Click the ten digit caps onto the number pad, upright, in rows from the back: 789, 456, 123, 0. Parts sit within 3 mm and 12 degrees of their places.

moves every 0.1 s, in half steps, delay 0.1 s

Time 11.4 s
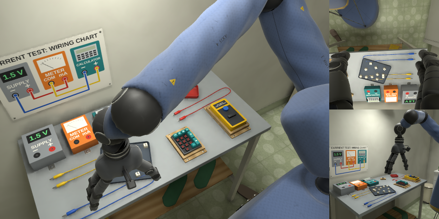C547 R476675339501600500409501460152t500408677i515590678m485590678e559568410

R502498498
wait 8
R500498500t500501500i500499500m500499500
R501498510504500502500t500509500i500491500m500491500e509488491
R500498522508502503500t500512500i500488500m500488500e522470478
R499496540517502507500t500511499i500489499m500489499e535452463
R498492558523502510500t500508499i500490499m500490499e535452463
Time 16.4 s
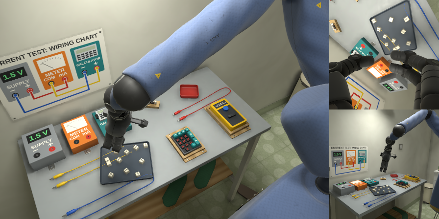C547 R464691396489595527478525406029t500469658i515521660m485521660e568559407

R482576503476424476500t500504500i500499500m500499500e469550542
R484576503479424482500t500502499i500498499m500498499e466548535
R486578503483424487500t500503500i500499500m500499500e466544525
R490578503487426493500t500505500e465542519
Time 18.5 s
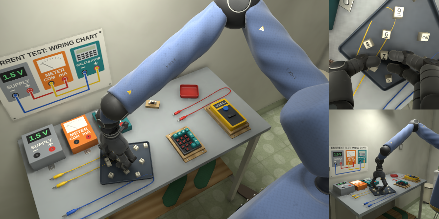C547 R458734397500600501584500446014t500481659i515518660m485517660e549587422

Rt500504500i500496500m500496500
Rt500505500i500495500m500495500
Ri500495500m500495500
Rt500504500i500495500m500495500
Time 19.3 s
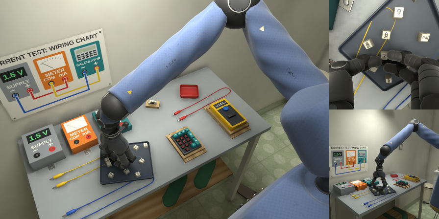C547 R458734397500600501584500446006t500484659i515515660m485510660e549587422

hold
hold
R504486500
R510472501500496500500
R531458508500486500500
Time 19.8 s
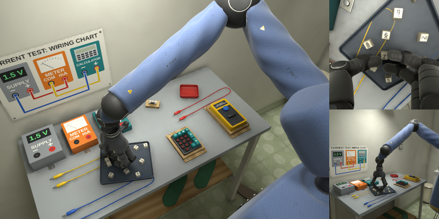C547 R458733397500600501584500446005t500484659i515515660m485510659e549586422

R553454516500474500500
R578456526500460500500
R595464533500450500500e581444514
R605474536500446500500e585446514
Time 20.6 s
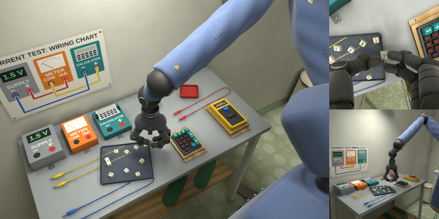C547 R493721409499600501600501506005t500484659i515515660m485510659e578566426

R603502536500448498500e573474513
R591506531500456498500
R572506525502468498500
R547510515502480498500
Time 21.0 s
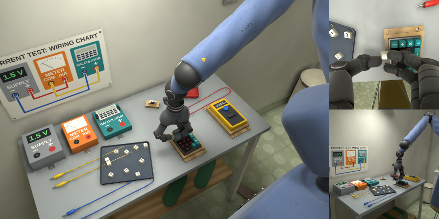C547 R513722417499600500592501539005t500484659i515515660m485510659e594560429

R529508508500488498500
R512504503
hold
hold
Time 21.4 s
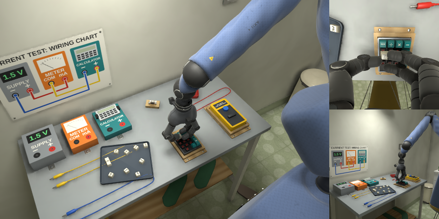C547 R518724419500600500589500546005t500484659i515515660m485510659e599560431

hold
hold
hold
R498498498
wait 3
R496504498500498500500
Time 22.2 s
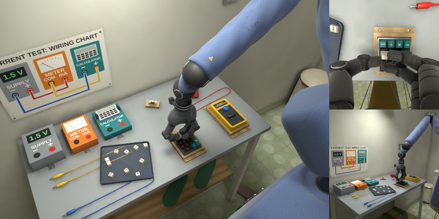C547 R518724419500600500589500546005t500484659i515515660m485510659e599560431

R492508499500496500500
R492512499
R496512498e486506501
R500510498e488506501
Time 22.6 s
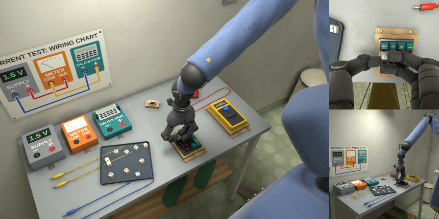C547 R517726419500600500588500548005t500484659i515515660m485510659e597561432

R500508498
Rt500501500i500499500
Rt500499500i500501500m500501500
Rt500497500i500502500m500503500
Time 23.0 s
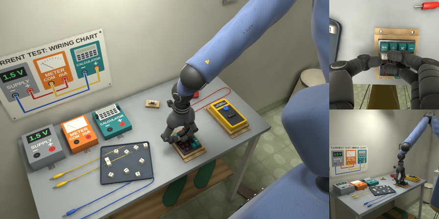C547 R517728419500600500588500548005t500485659i515515661m485510659e596562432

Rt500496500i500504500m500504500
Ri500502500m500506501
Rt500499500m500505501
hold
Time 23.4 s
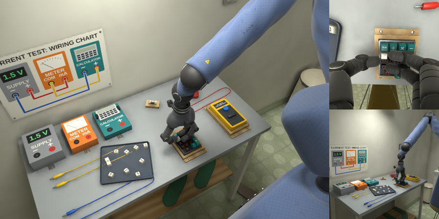C547 R517728419500600500588500548013t500481659i515518661m485514660e596562432

Rm500502500
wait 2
R502494502502500496500
R507492508506500494500
R513492513507500487500
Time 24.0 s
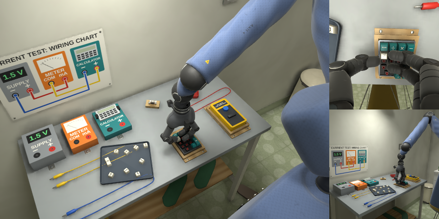C547 R518727420502600501588498548014t500481659i515518661m485517660e595561430

R517498517509500485500
R511504513505500490500
R504510504
R500512500
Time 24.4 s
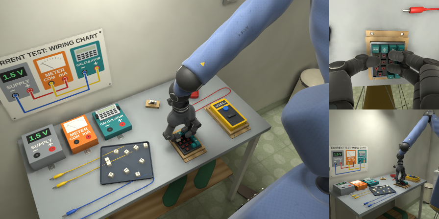C547 R520727423509600505587490548014t500481659i515518661m485517660e591560427

R500514498
hold
R502510498
Rt500498503
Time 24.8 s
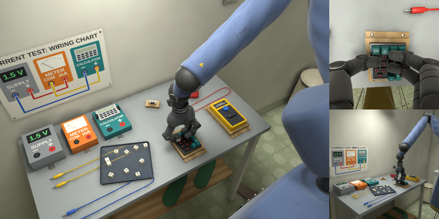C547 R520729423508600505587491548012t500483656i515518660m485517660e590561428

Rt500497504
R502508498t500497505
R498498496500500500500
R488486495498496504500t500496505
R461476489496486506500t500496505e502496496
R432470481495476508500t500498501e487496487
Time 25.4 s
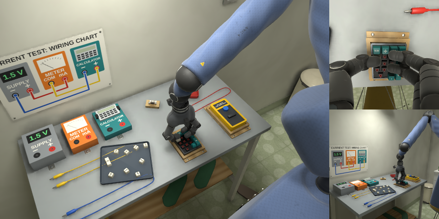C547 R519727423507600504587492548014t500481660i515518660m485517660e592561428

R408472475495464508500t500501498e464500481
R396476472494454506500t500502497e450508480
R388484472496448504500e432514471
R388492472498448502500e423520468
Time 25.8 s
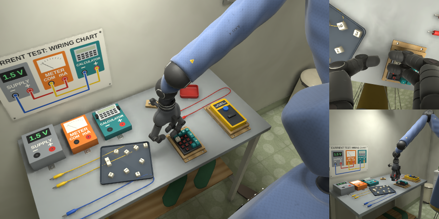C547 R502722418501600501573499568014t500480660i515518660m485517660e585560424

R386498472500448502500e423538488
R386502472500448502500e424554508
R390512474500450502500e426570524
R392520474502452502500e421574518
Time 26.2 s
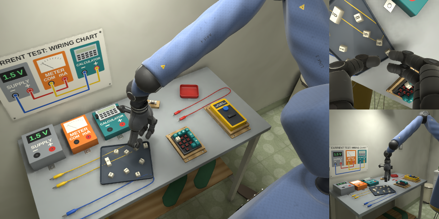C547 R478722413501600500542500591014t500481659i515518660m485517660e569567420

R410528477502460502500e429574515
R432532481502470502500e442562508
R461532489500480502500e461548511
R481524493500490502500e479534514
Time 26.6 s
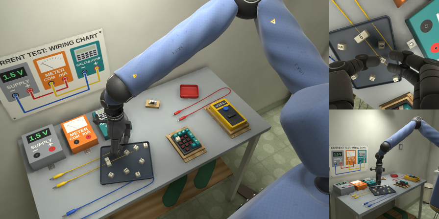C547 R458728408501600500512500599014t500481659i515518660m485517660e553583423

R496512496e491520513
Re497510508
hold
hold
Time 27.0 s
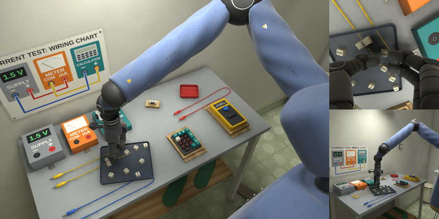C547 R456731408500600500509500600014t500481659i515518660m485517660e552585424

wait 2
R502498500
hold
R502498500
hold
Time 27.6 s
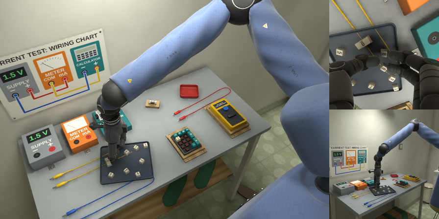C547 R456731408500600500509500600014t500481659i515518660m485517660e552585424

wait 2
R502506498e495516510
R500514498e493528519
R500516500e494532523
R500512500e496528520
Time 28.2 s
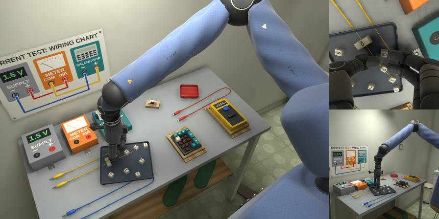C547 R457733408500600500509500600014t500481659i515518660m485517660e552587426

Re497518514
hold
hold
Rt500504500i500495500m500496500
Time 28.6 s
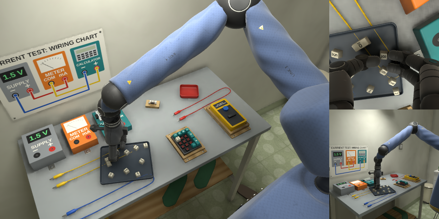C547 R456734408500600500509500600014t500481659i515518660m485517660e552590429

Rt500505500m500495500
Ri500494500m500495500
Rt500501500i500498500m500495500
Rt500499499i500499499m500495500
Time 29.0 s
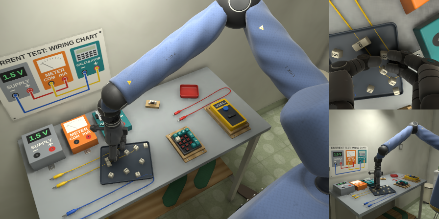C547 R456734408500600500509500600007t500484659i515514661m485513660e552590429

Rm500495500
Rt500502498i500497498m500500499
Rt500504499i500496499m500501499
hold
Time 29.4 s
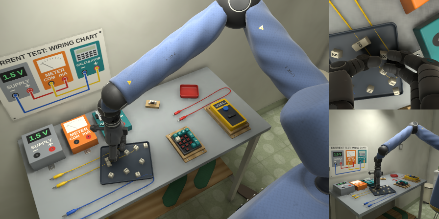C547 R456734408500600500509500600005t500483659i515514661m485509659e552590429

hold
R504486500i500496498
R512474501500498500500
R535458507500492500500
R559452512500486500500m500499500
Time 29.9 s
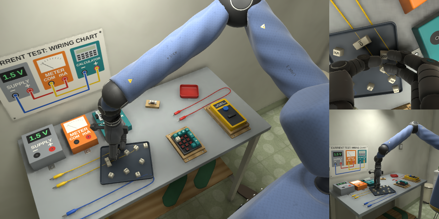C547 R457732408500600500509500600004t500485659i515513661m485510659e553589429

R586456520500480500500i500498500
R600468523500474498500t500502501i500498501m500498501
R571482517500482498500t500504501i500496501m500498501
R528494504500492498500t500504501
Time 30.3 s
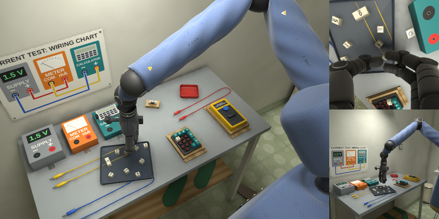C547 R473724412499600500495500600000t500487658i515510660m485509659e568579433

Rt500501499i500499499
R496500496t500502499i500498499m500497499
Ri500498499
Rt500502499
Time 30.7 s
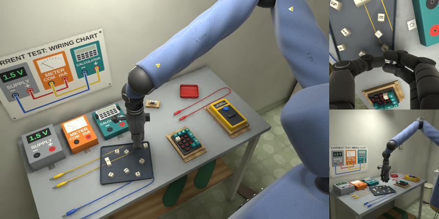C547 R477723413500600500492500600000t500490658i515507660m485507660e571577433

R498494496t500500499i500501500m500501500
R490488495t500495500i500506500m500506500
R473486492t500491501i500510500m500511500
R455492487t500491501i500510501m500510501
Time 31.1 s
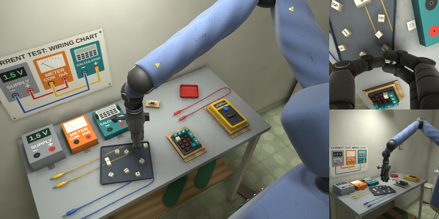C547 R476722413500600500492500600000t500490658i515507659m485507660e570577433

R437506485
R428522481500502500500m500503500
R437532483
R455536487
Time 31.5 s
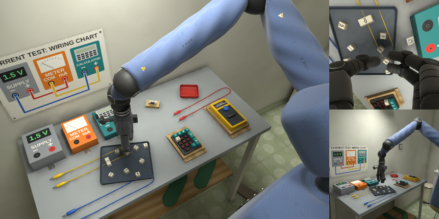C547 R464724410501600500492500600013t500482659i515517660m485517660e561581428

R473530492
R490522497
R498512498
R500504498
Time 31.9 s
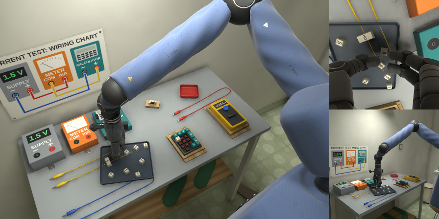C547 R457730408501600500492500600013t500481659i515517660m485517660e553586427

hold
hold
R502506498
R500514498
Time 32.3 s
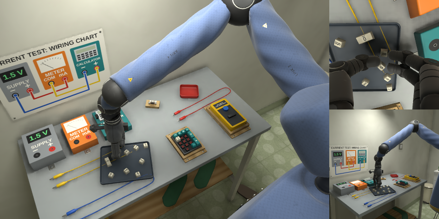C547 R457731408500600500492500600013t500481659i515517660m485517660e553587427

R500516498
R500512500
hold
hold
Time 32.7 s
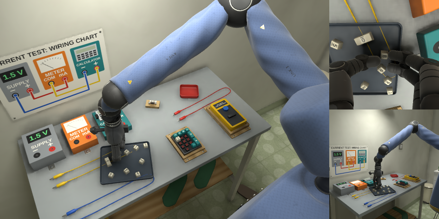C547 R457734408500600500492500600013t500481659i515517660m485517660e552589428

Rt500505500i500496500m500496500
Rt500506500i500495500m500495500
Ri500495500
Rt500499500i500499500m500495500
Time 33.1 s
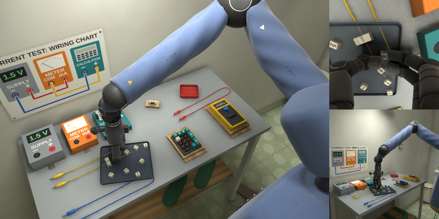C547 R457734408500600500492500600008t500484659i515515660m485515660e552589428

Rt500499499m500495500
Rm500495500
Rt500501499i500498499m500501500
Rt500503499i500497498m500500499
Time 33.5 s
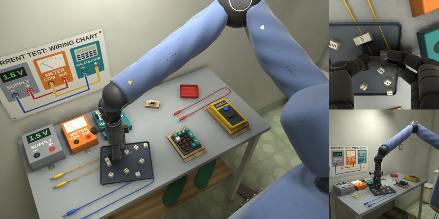C547 R457734408500600500492500600005t500484659i515515661m485509660e552589428

hold
hold
R504486500
R512472501i500496498
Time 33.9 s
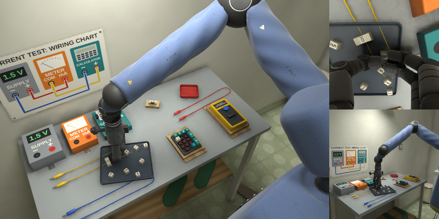C547 R457734408500600500492500600005t500484659i515515661m485509659e552589428

R535458505500494502500
R559454512500490502500
R584458518500484500500
R602466522500480498500
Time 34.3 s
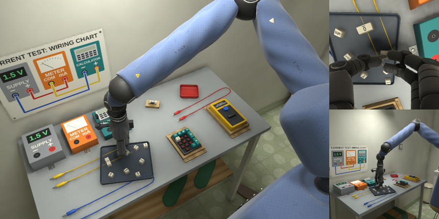C547 R464727410499600500489500599005t500484659i515515661m485509659e560583429

R612476524500478498500e590454523
R614484524500478498500e590460523
R614490526500478498500e588468526
R612496526500480498500e588474528
